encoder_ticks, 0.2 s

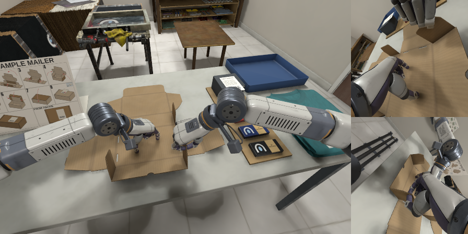R joints 61 56 -70 123 83 -57 -30, 432 -113 75, 18 0 -98, 3 100 1, 0, tips 18 38 106, 19 52 108, 7 43 69, -10 40 61, -21 40 55. L joints 68 33 -84 101 66 -51 7, 518 9 16, 1 0 -100, -47 88 0, 52, tips 14 -2 125, 15 -94 125, 6 -44 74, -9 -40 66, -21 -39 59. Torso joints 640. Base. Head -12 46. Camera 122 -17 553, 68 -14 -72, -21 -98 0
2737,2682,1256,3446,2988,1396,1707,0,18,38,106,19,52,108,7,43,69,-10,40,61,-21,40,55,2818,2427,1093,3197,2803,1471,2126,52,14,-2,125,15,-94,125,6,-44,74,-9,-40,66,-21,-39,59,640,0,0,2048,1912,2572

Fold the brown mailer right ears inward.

2743,2650,1257,3370,3012,1388,1656,0,21,60,92,24,32,92,7,43,67,-10,40,59,-21,40,54,2799,2426,1085,3180,2798,1493,2111,37,15,-15,125,16,-81,126,6,-44,73,-9,-40,65,-21,-39,59,639,0,0,2048,1912,2572
